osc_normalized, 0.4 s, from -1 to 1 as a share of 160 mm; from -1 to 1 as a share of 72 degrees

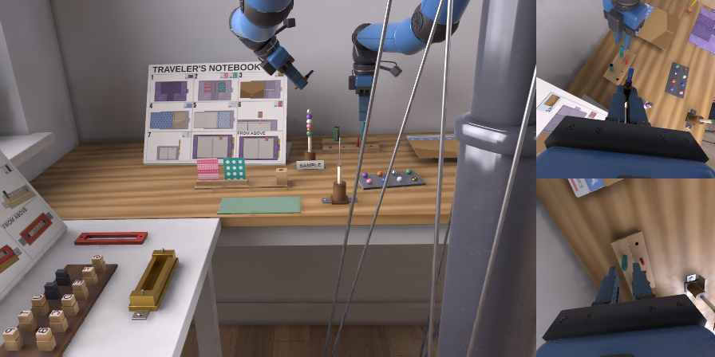R 564 -343 99, 0 0 -100, -72 69 0, 27. L 590 -135 224, -15 -64 -75, -96 27 -4, 10. Base. Camera -484 621 495, 79 -47 -39, -53 -85 -5

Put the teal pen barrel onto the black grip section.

[0.006, -0.006, -0.221, -0.005, 0.005, 0.000, 0.44, 0.000, 0.000, 0.000, 0.000, 0.000, 0.000, 1.00, 0.000, 0.000, 0.000]
